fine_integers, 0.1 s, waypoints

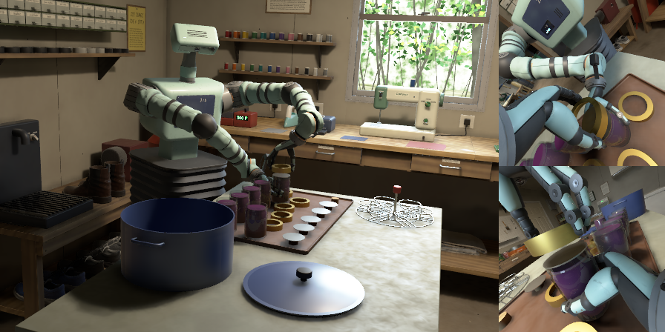R 533 111 44, 79 50 -34, 54 -84 0, 56, tips 13 3 105, 20 71 105, 6 73 105. L 525 107 134, 0 0 -100, 86 51 0, 66, tips 12 -2 105, 20 -80 106, 5 -80 105. Base. Camera 1898 -1202 571, -75 63 -23, 63 77 5
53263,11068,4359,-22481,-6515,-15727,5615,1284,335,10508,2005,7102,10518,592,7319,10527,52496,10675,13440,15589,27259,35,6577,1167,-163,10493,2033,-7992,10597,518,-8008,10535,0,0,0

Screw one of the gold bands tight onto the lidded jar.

53254,11049,4348,-22510,-6419,-15731,4245,1364,2513,10481,1887,5768,10421,530,5703,10221,52513,10793,11599,15793,27185,-60,5150,1368,-2763,10293,1914,-6817,10682,524,-6491,10414,1,-5,-2
